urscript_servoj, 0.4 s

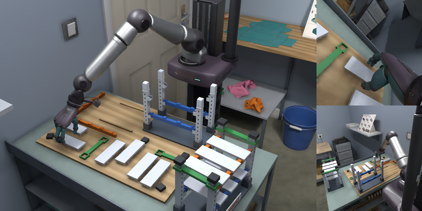R joints 18 60 -3 65 29 19 -49, 731 -210 49, 1 -14 -99, 100 4 0, 60, tips 15 9 124, 24 85 125, 6 84 125, -10 40 66, -21 39 59. Torso joints 733. Base. Camera 1461 785 969, -68 -49 -55, -57 82 -2
servoj([0.3171, 1.0548, -0.0540, 1.1368, 0.5123, 0.3323, -0.8522])
rq_move(95)
set_thumb([0.015, 0.009, 0.124])
set_index([0.024, 0.085, 0.125])
set_middle([0.006, 0.084, 0.125])
set_ring([-0.010, 0.040, 0.066])
set_little([-0.021, 0.039, 0.059])
set_torso([0.733])
set_base([0.000, 0.000, 0.0000])

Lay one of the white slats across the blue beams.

servoj([0.3276, 1.0900, -0.0328, 1.1296, 0.5133, 0.3017, -0.8676])
rq_move(96)
set_thumb([0.015, 0.010, 0.124])
set_little([-0.021, 0.039, 0.060])
